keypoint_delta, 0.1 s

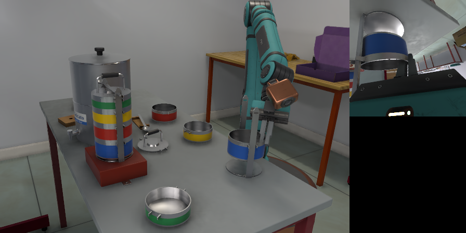R 271 378 832, -26 73 -63, 92 0 -39, 4. Camera 481, 1 34 94, 100 -2 0

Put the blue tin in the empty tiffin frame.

R500534500505501499496501503
